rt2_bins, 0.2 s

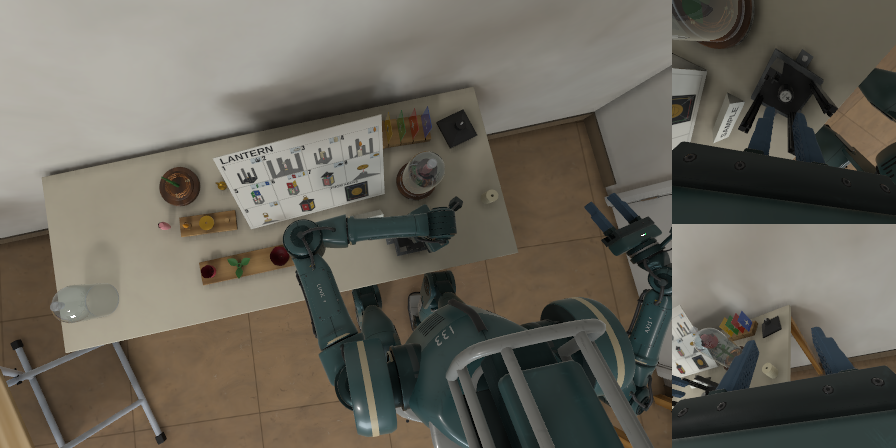R 321 -424 1007, 91 25 -34, 18 -95 -24, 66. L 333 0 884, 1 2 -100, -94 -35 -2, 24. Base. Camera 278 237 1922, 11 -2 -99, -17 -99 0

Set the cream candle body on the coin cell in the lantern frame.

0 145 149 103 117 155 127 131 129 139 150 122 125 135 199 128 128 128
